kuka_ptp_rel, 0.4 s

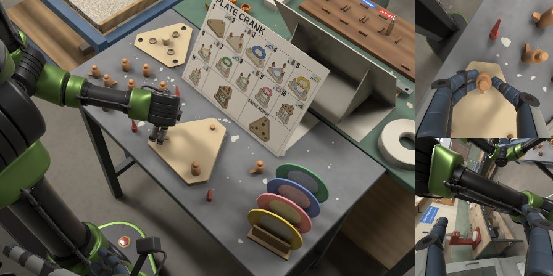R joints 57 9 128 20 115 -14, 121 -346 1420, -52 79 -32, 55 2 -83, 126, tips 0 -75 146, 12 74 147, -12 74 147. L joints -28 -8 90 -41 -89 -100, 361 152 897, -19 12 -97, 60 80 -2, 21, tips 0 21 145, 12 -18 147, -12 -18 147. Torso joints 835. Base. Camera 228 -602 2019, 19 51 -84, 94 -35 0

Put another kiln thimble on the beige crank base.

R: PTP_REL {A1 0.10, A2 -0.04, A3 0.08, A4 0.11, A5 -0.03, A6 0.04}
L: PTP_REL {A1 0.16, A2 -1.18, A3 6.87, A4 -0.08, A5 -4.21, A6 -3.80}
L: GRIP(37.2)
L: SET_thumb({thumb_x 0.0, thumb_y 5.6, thumb_z 0.0})
L: SET_index({index_x 0.0, index_y -7.5, index_z 0.0})
L: SET_middle({middle_x 0.0, middle_y -6.3, middle_z 0.0})
